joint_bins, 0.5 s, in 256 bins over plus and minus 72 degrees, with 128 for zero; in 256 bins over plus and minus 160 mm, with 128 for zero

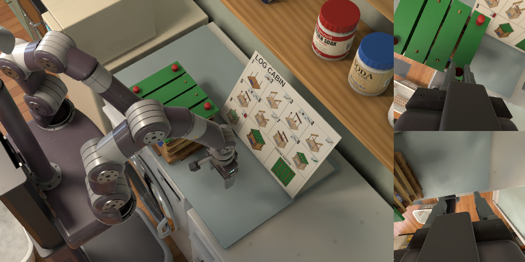R joints 15 5 34 104 0 37 -15, 382 -272 214, 0 1 -100, 0 -100 -1, 68. L joints -54 -14 60 92 -45 39 104, 344 -30 237, 46 13 -88, 26 -96 -1, 21. Torso joints 803. Base. Camera -53 -846 1694, 27 43 -86, 82 -57 -3

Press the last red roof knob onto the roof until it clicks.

128 128 128 128 128 128 128 185 128 130 131 127 125 126 132 0 128 128 128 128
